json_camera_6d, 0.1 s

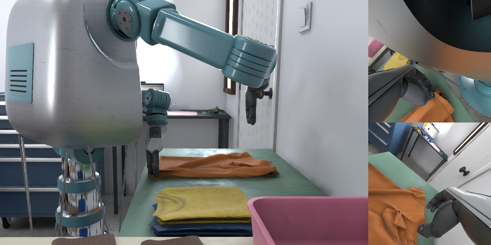R 223 -9 1029, -1 100 7, 12 -7 99, 46, tips 15 16 125, 21 77 126, 4 77 125. L -96 147 962, -1 94 35, -7 -35 94, 0, tips 13 -44 122, 21 -55 124, 5 -54 125. Base. Camera 1097, 1 -99 -15
{"right": {"position": [0.223, -0.009, 1.029], "rotation": [-0.993, -0.015, 0.121, 0.122, -0.070, 0.990], "gripper": 0.046, "thumb": [0.015, 0.016, 0.125], "index": [0.021, 0.077, 0.126], "middle": [0.004, 0.077, 0.125]}, "left": {"position": [-0.096, 0.147, 0.962], "rotation": [-0.997, 0.017, -0.073, -0.075, -0.346, 0.935], "gripper": 0.000, "thumb": [0.013, -0.044, 0.122], "index": [0.021, -0.055, 0.124], "middle": [0.005, -0.054, 0.125]}, "base": [0.000, 0.000, 0.000]}

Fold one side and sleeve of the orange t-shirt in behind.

{"right": {"position": [0.226, -0.010, 1.006], "rotation": [-0.989, -0.018, 0.146, 0.147, -0.060, 0.987], "gripper": 0.046, "thumb": [0.015, 0.017, 0.125], "index": [0.021, 0.077, 0.126], "middle": [0.004, 0.077, 0.125]}, "left": {"position": [-0.096, 0.147, 0.962], "rotation": [-0.997, 0.018, -0.074, -0.075, -0.347, 0.935], "gripper": 0.000, "thumb": [0.019, -0.073, 0.106], "index": [0.020, -0.033, 0.113], "middle": [0.005, -0.044, 0.119]}, "base": [0.000, 0.000, 0.000]}
